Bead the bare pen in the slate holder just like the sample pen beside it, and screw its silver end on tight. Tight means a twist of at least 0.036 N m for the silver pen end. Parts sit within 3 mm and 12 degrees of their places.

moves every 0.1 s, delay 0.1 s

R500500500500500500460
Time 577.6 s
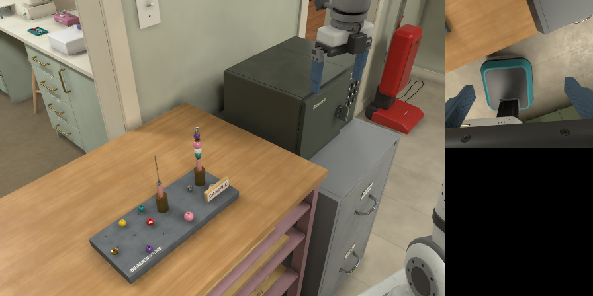C536 R559596437500600499587500550110e576516348

R495502497500501500460
R486505493500502500460
R476508489501504500460
R469511486501505500460
R463513483501506500460
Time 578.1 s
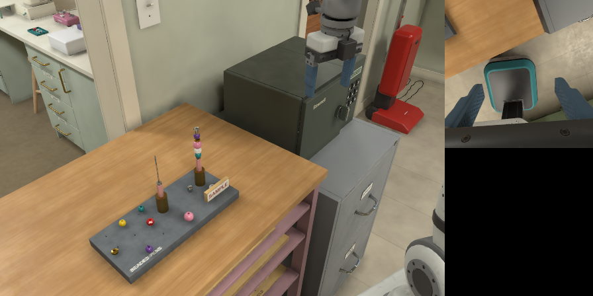C536 R552598434500600500589500546082e575515347

R458515481502507500460
R454516479502508500460
R451517478501508501462
R450518478501508501500
R450519478502509501500
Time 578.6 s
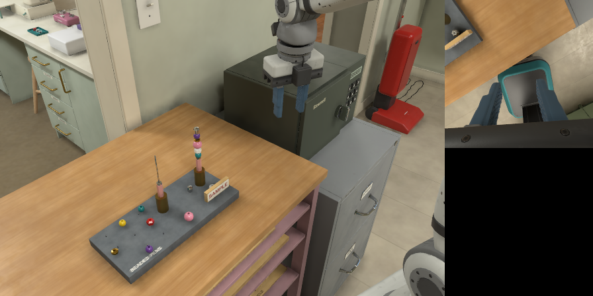C536 R529607423501600503594498534037e571515345

R449519478502510500500
R449519478502510500500
R449520480502510500500
R449520480502511501500
R449520481502511501500
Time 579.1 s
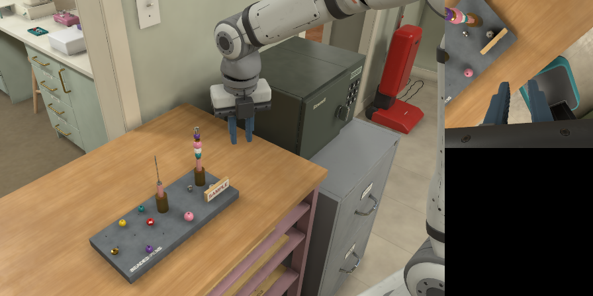C536 R504617412503600507598496517022e562517348

R448520482502511501500
R448521484501511500500
R448522485502512500500
R449524488502512501500
R449525491503512501500
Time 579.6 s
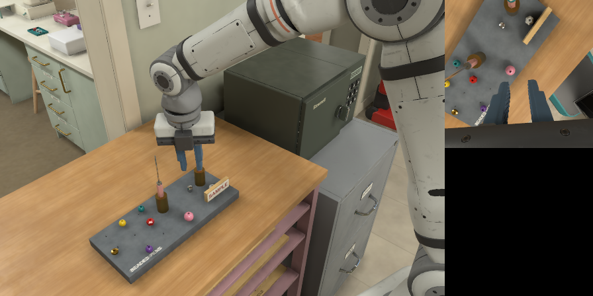C536 R477627403505599510600495497022e545523353

R451526496503512501500
R453527499503513501500
R459527503502513501500
R465528506503513501500
R473529509503513501500
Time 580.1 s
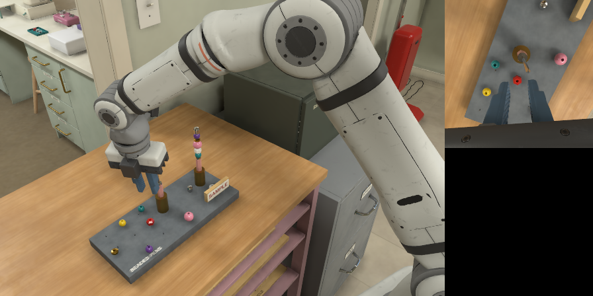C536 R454641402507599513597496474022e524535357

R481529510503512502500
R489527510502511502500
R495523509502509502500
R498516506501506501500
hold
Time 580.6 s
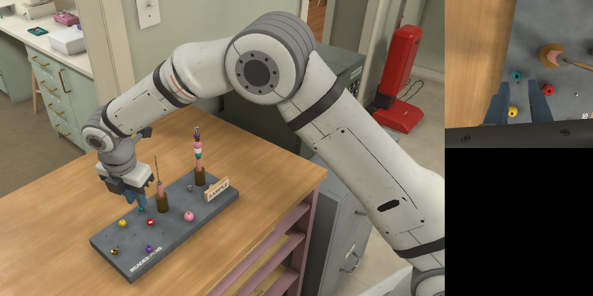C536 R447655406508598516590500456022e513546362

hold
R500499500
hold
R501504502
R503510505500501500500
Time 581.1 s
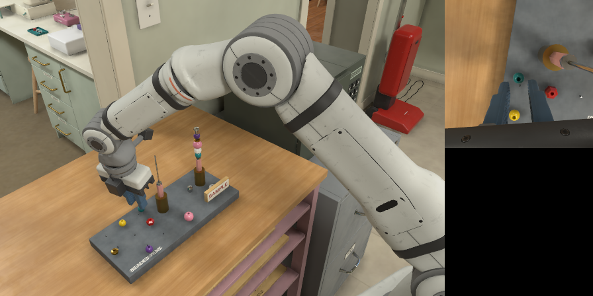C536 R446656407508598516589500455022e512547362

R503514506
R502513504
R501509502
R501505501
hold
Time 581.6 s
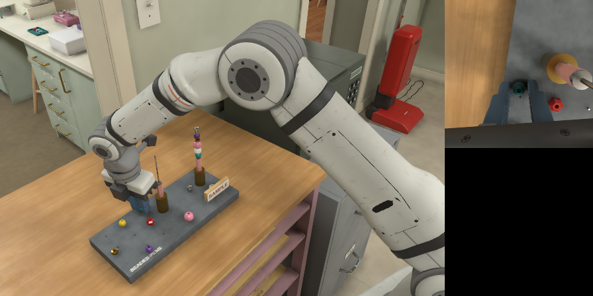C536 R447661409508598515589500454022e511550364

hold
R500499500500500500490
hold
R500500500
hold
hold
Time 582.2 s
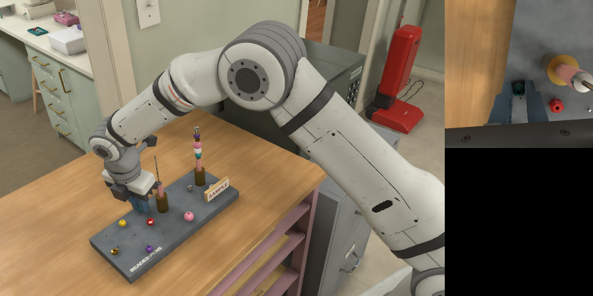C536 R448662409508598515589500454015e511550365

hold
R500495499
R500488498
R501477496500503500500
R502468495500507500500
R504459494499510500500
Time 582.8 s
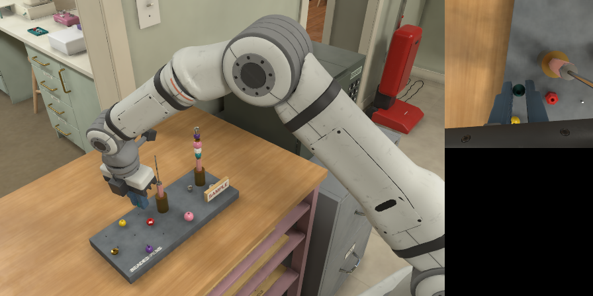C536 R448655408508598515588500452015e512548363

R506454494499513500500
R509451494499515500500
R510450495500515500500
R511452498500515500500
R513457501500515500500
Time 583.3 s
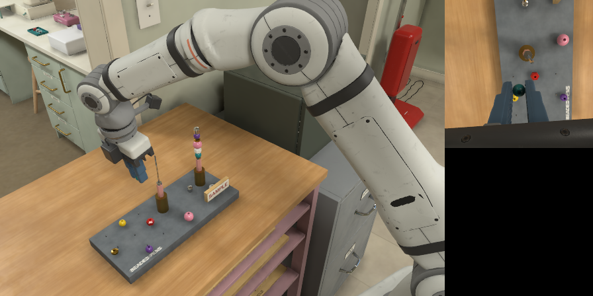C536 R451631405511599512574500432015e521538359

R515466505500515499500
R516475508500513499500
R515487510500510499500
R514496511500508499500
R509500508
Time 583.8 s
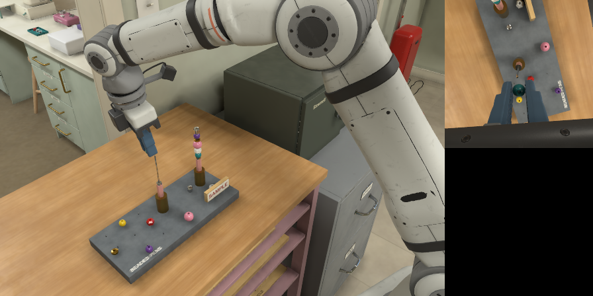C536 R459618408514599509557499418015e528533358

R503500503500502500500
hold
hold
R500503500
R500507500
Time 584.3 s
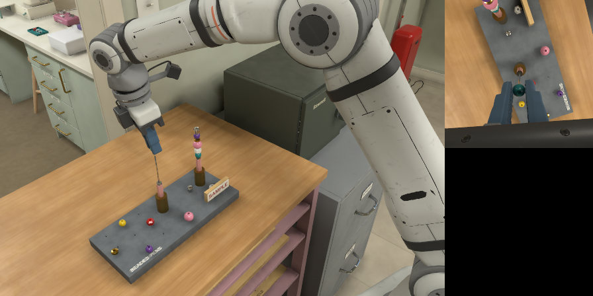C536 R460618410515598509554499416015e528533359

R500510500
R500511500
R500511500
R500513499
R500517499
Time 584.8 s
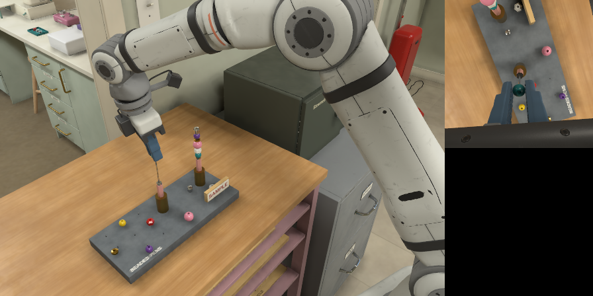C536 R460623410515598509554499416015e527534360

R500520500
R500522500
R500523500
R500522500
R500519500
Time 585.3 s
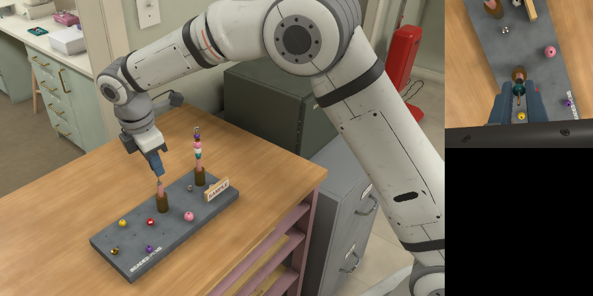C536 R460634410515598509554499416015e524536361

R501514500
R501510500
R500506500
R500504500
hold
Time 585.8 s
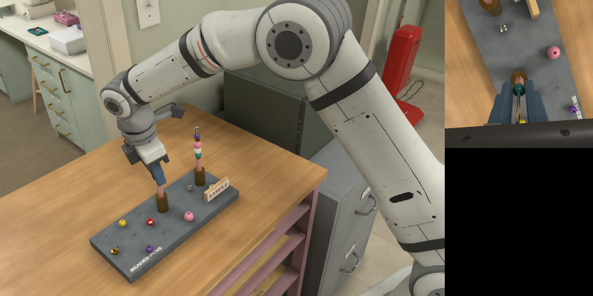C536 R460640410515598509554499416015e522538363

hold
R500500500500500500510
R500500500500500500509
hold
hold
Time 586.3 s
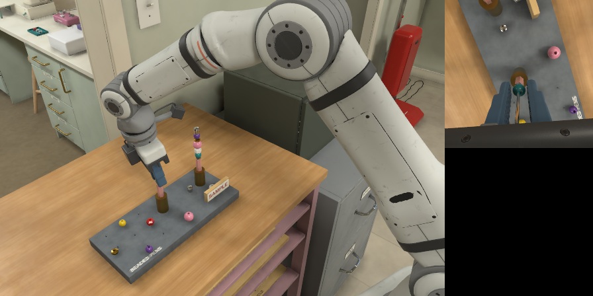C536 R460641410515598509554499416023e522539363

hold
hold
R499495499
R500490499500501501500
R506487503499507502500
R514488508497514504500
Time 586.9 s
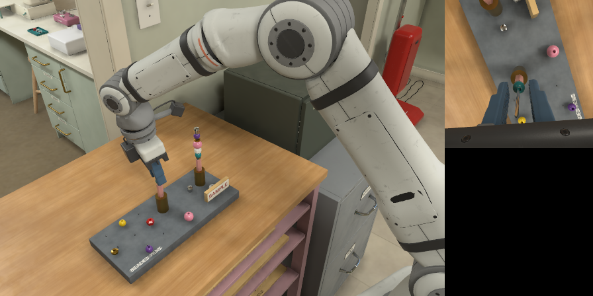C536 R460638410514599509553500415024e523538362

R522490511495522507500
R529491511495527509500
R533494511495531510500
R535499512496533510500
R534505514497534509500
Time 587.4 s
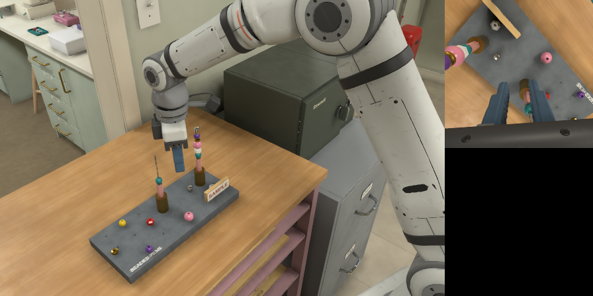C536 R473634415501600497511497401024e534532365

R531511514498535509500
R525519515498533508500
R520526516498530506500
R513532517498527504500
R508535515497524502500
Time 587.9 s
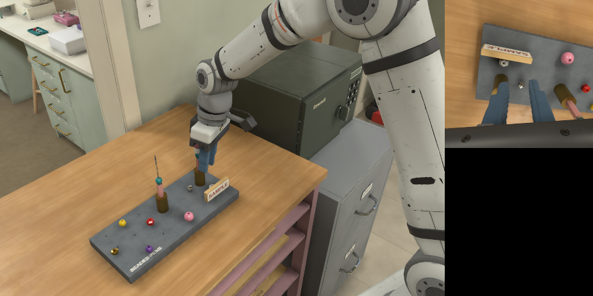C536 R487643423486599497456491411024e544528368

R504533510497519500500
R503527506497514499500
R501515503498508499500
R501505501
R500500500
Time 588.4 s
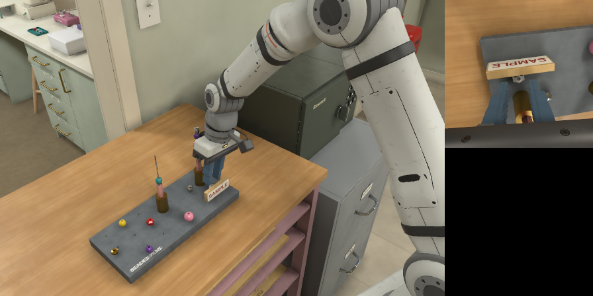C536 R488656427485599496434487426024e541534376

R500499500500500500500
hold
R500501500
R500506499
R499510499
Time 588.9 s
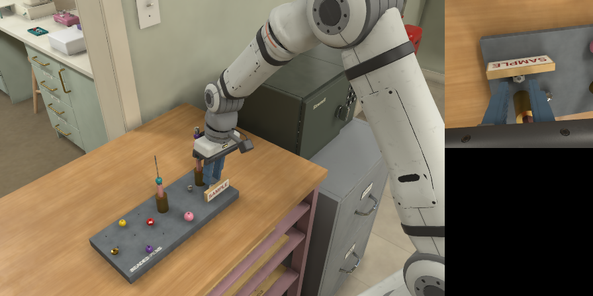C536 R489656427485599496434487426024e541534377

R498512499
R498511499
R499508499
hold
R500501500
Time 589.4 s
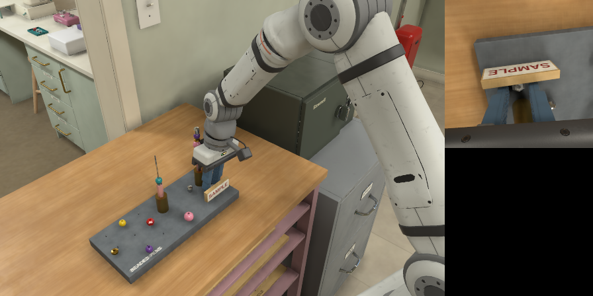C536 R488661427485599496434487426024e538537379

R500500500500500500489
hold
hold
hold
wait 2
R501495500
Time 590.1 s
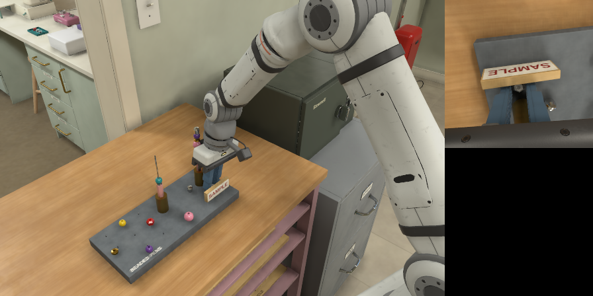C536 R488661427485599496434487426017e538537379

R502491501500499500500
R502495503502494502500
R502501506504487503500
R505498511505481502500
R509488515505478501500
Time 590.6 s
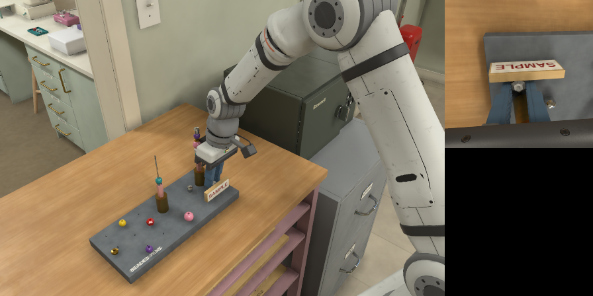C536 R489660429483598497444488418017e540536378

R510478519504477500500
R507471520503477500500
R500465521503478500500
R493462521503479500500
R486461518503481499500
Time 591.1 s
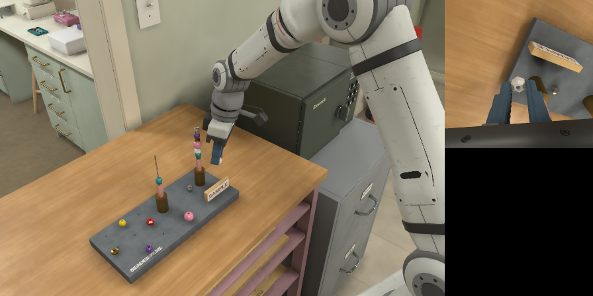C536 R491646438483599497480494402017e544534379

R480461515502483499500
R474462508502485499500
R471465502501486499500
R470470493501488499500
R470474484501489499500
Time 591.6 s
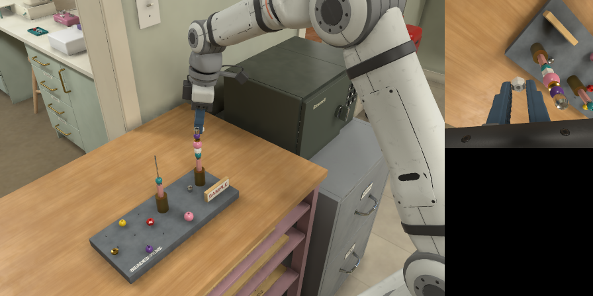C536 R479627443486599496509497400017e542535378

R471479473502491499500
R473483466502492499500
R476489460501493498500
R478492457500493498500
R481495457501494498500
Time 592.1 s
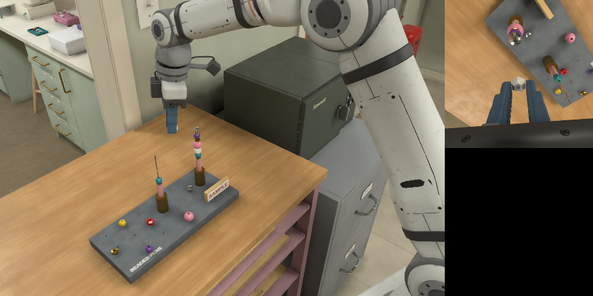C536 R465619427489599496524499403017e537533370

R484497459501496499500
R487499465500497499500
R491501472500498499500
R495501484
hold
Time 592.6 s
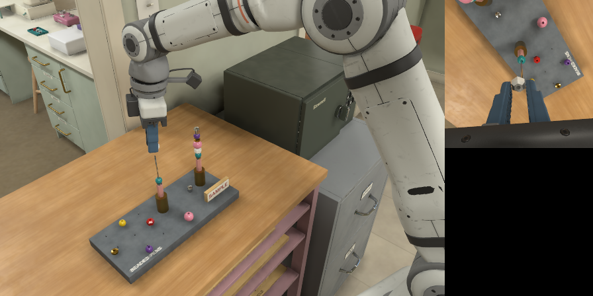C536 R459618410492600497530500405017e535529361

hold
hold
R500503500500501500500
R499506501500503500500
R499510501500503500500
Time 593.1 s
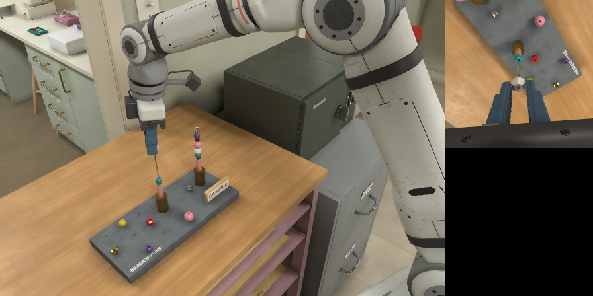C536 R458619409492600497529500404017e535529360

R499511501500503500500
R500512500
R501514499
R500518499
R500521500
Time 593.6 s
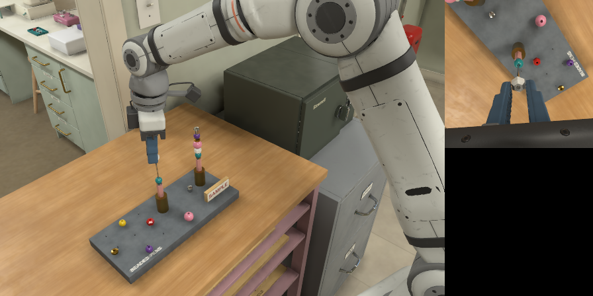C536 R458625409492600497526500403017e534531361

R500522500
R501521500
R500517500
R500512500
R500507500
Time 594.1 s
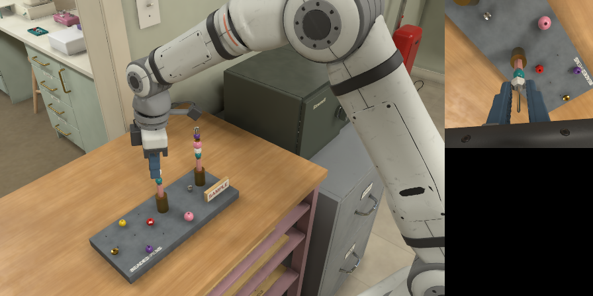C536 R458635409492600497526500403017e531533363

hold
R500501500
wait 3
R500500500500500500511
hold
hold
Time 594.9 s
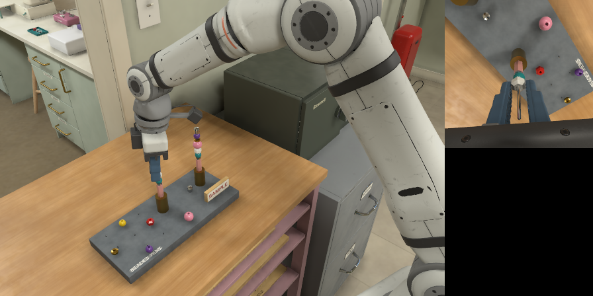C536 R458637409492600497526500403017e530534364

hold
hold
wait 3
R501495500
R502490500
R510489503500499500500
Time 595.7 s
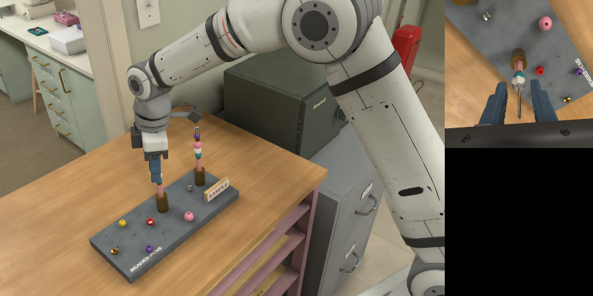C536 R458636409492600497526500403028e530534364

R518493505500498499500
R524502504501496499500
R524512501501495499500
R522522495500493500500
R520529489500492500500
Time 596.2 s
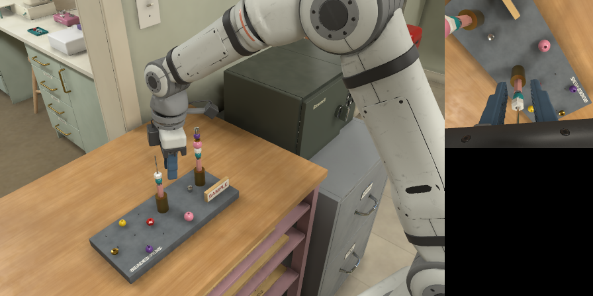C536 R468636411493600498531500405028e535530363

R517534484500491500500
R514535482499491500500
R511532483499492501500
R508526485499494501500
R505514490
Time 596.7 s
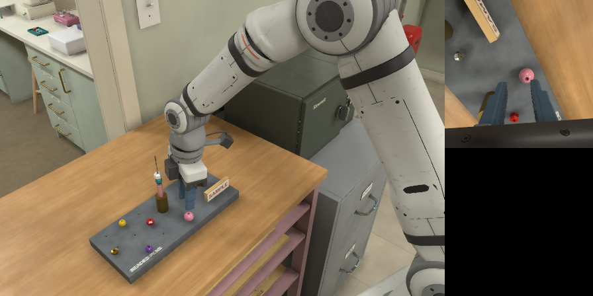C536 R476653403492600496545500411028e535531363

R502505496500499500500
hold
hold
R499506499
R499512499
R499514499
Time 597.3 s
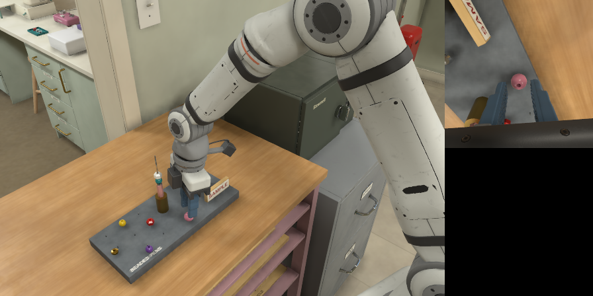C536 R476656401492600496547500412028e533532364

R499511500
R499507500
R500504500
hold
hold
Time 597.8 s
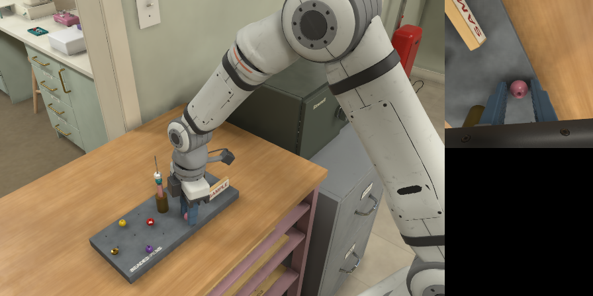C536 R476661401492600495547499412028e531534366

R500500500500500500489
hold
hold
hold
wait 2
R500495500
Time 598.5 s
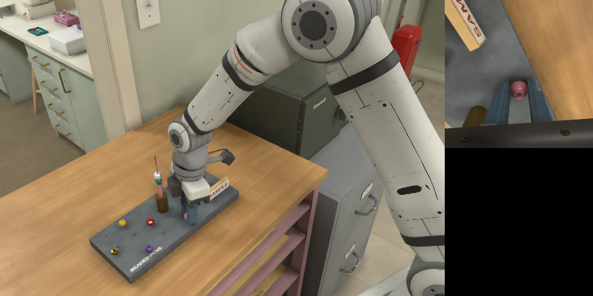C536 R476662401492600495547499412021e531534366

R501488500500499500500
R501477502500495500500
R501468504500490500500
R498458506500484500500
R496453506500481500500
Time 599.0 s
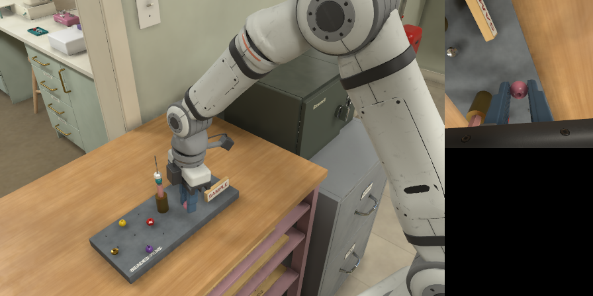C536 R476651402493600495555500417021e535531363

R493450507500478500500
R491450507500476499500
R487452508500474499500
R483457507500474500500
R480467508500475500500
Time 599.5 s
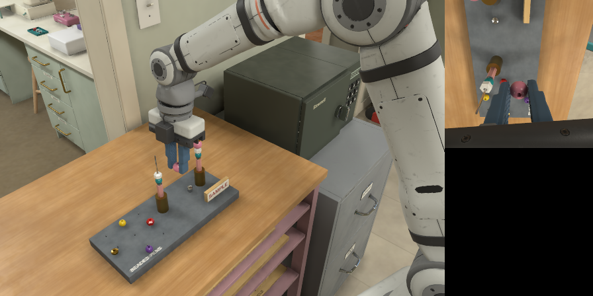C536 R471626406495600492584500446021e540527359

R478477508500477500500
R476489507500481499500
R477497506500485500500
R486501504500491500500
R495501502
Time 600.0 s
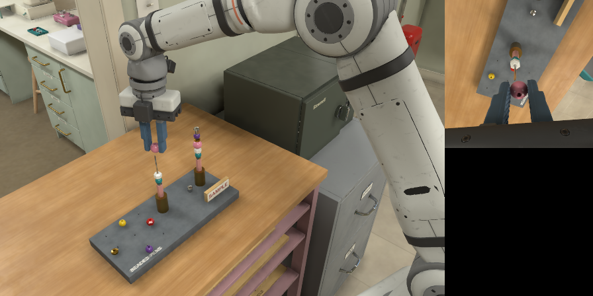C536 R460618409499600491598499478021e534531362

hold
hold
R500503500
R500506500
R500509500
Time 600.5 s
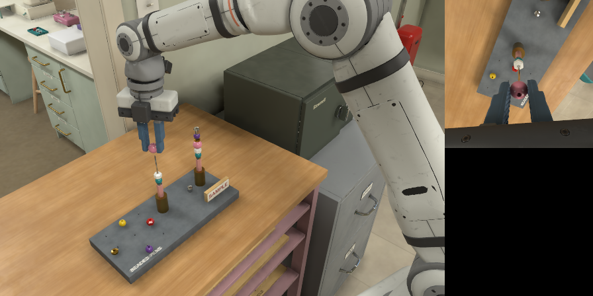C536 R460619409499600491598499479021e533532363

R500510500
R500511500
R500511500
R500513500
R501515500
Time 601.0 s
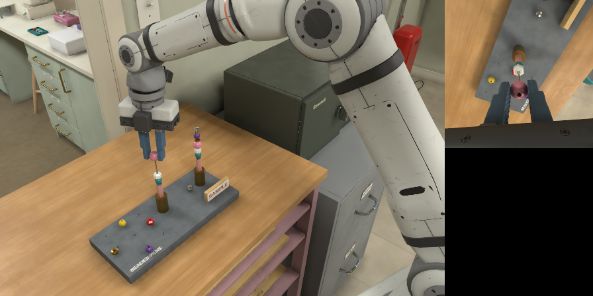C536 R459624409499600491598499479021e531533364

R501517500
R500516500
R500513500
R500509500
R500505500
